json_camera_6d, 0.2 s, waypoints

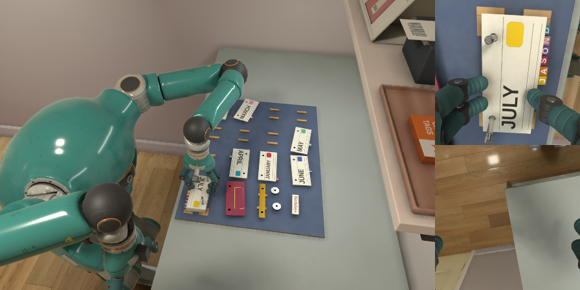R -161 258 708, 0 71 70, 27 -68 68, 126, tips 0 -75 146, 12 74 147, -12 74 147. L -52 127 1139, 1 71 70, -99 -9 11, 38, tips 0 28 145, 12 -27 147, -12 -27 147. Base. Camera 1754, 0 -71 -70
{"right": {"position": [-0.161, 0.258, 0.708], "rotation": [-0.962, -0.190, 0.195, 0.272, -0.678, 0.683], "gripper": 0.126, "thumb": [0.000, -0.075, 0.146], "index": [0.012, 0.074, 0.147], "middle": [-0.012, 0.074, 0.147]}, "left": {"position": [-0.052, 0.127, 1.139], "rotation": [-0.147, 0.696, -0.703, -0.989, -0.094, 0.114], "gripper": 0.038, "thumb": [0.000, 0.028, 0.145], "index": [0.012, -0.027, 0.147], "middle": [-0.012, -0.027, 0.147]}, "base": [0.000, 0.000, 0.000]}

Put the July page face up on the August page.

{"right": {"position": [-0.161, 0.258, 0.708], "rotation": [-0.962, -0.190, 0.196, 0.273, -0.678, 0.683], "gripper": 0.126, "thumb": [0.000, -0.075, 0.146], "index": [0.012, 0.074, 0.147], "middle": [-0.012, 0.074, 0.147]}, "left": {"position": [-0.052, 0.125, 1.137], "rotation": [-0.147, 0.696, -0.703, -0.989, -0.094, 0.114], "gripper": 0.024, "thumb": [0.000, 0.025, 0.144], "index": [0.012, -0.025, 0.146], "middle": [-0.012, -0.026, 0.146]}, "base": [0.000, 0.000, 0.000]}
